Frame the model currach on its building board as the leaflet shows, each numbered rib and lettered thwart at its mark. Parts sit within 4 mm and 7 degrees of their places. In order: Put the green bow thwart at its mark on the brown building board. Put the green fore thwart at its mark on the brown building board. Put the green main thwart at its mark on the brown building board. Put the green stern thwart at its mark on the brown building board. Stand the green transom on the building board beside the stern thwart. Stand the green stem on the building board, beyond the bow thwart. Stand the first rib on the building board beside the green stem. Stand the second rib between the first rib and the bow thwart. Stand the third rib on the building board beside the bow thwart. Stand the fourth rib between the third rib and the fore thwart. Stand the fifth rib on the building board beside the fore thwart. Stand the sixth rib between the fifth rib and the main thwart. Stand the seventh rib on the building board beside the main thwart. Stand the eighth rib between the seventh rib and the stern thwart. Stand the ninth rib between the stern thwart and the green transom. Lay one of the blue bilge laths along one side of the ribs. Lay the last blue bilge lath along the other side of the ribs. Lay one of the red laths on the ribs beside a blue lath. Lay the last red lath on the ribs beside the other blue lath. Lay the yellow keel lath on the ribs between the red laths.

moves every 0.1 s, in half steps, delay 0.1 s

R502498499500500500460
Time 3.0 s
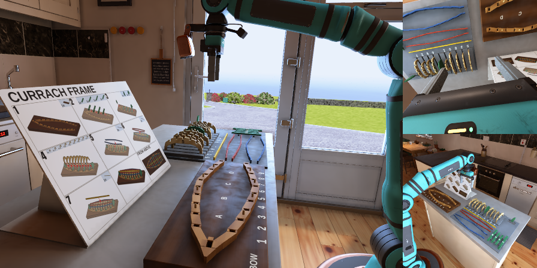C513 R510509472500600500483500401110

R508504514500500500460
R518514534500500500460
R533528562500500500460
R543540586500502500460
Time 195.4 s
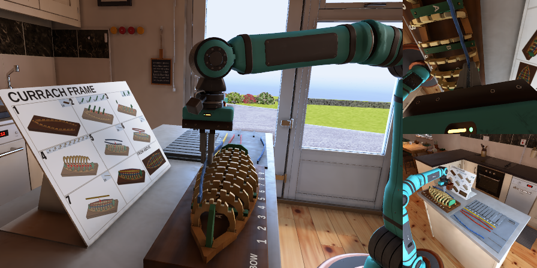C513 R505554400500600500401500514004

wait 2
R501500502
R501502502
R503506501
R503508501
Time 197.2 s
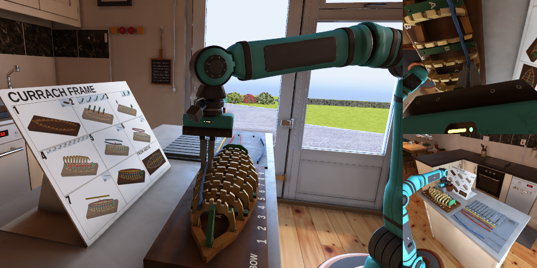C513 R505558401500600500401500514004

hold
hold
hold
R501496502
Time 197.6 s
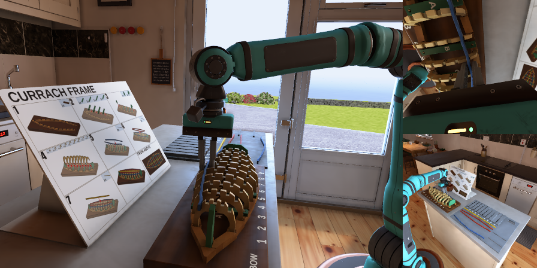C513 R505558400500600500401500514012

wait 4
R504472502
R506448506
R516428526
R528428551500502500503
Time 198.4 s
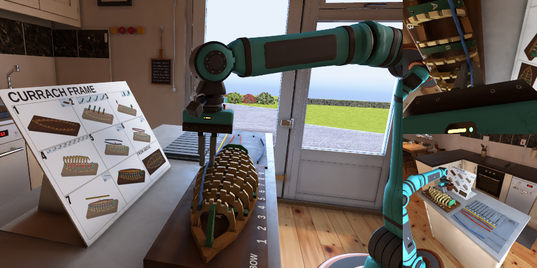C513 R505554401500600500401500514012

R544444581
R557464601500504500500
R564482613500504500500
R566494617500504500500
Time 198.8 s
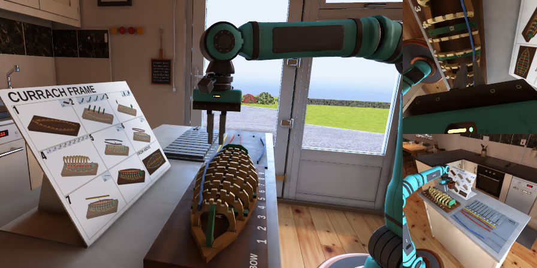C513 R511544412500600500401500516015

R566504617500504500500
R566508617503504501500
R566514617503506501500
R565516615
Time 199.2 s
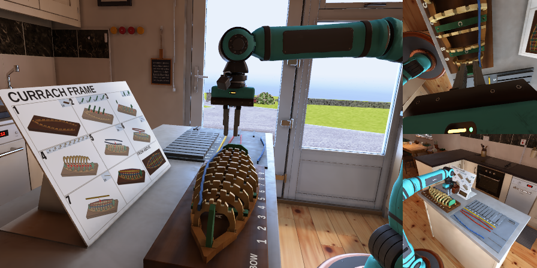C513 R523544433500600499402500518015

R565518615502504499500
R565520615502504499500
R565522615502504499500
R565524615502504499500
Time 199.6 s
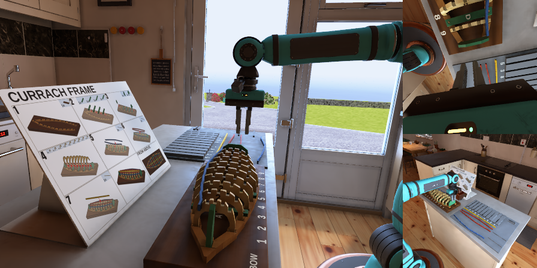C513 R534547453500600499402500521015

R565524615502504499500
R565526615503506501500
R562528614
R564530613502504499500
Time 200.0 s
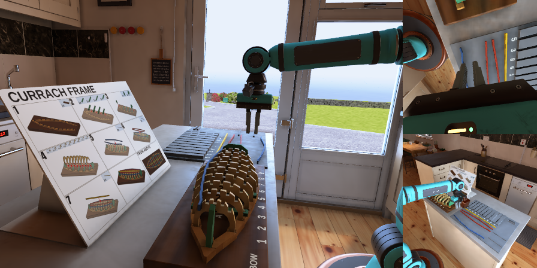C513 R545552473500600499403500523015

R563534611502504499500
R563538611502504499500
R559542605502504499500
R554546596503504501500
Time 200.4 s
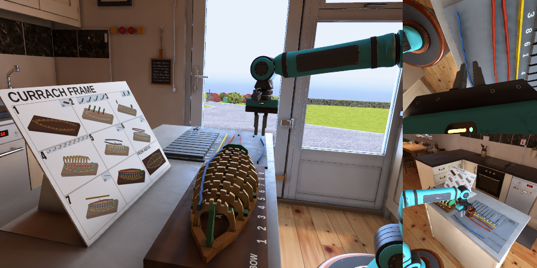C513 R556558492500600499403500526015

R543546575
R532544553
R519534531
R509524515502502499500
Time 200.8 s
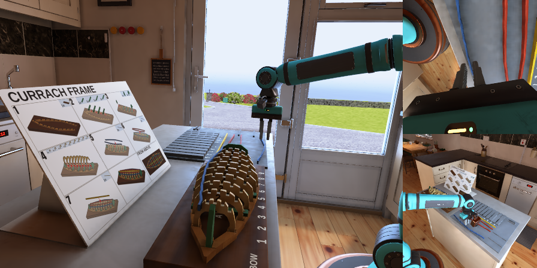C513 R564566506499600499404499527015

hold
hold
R502500499
hold
hold
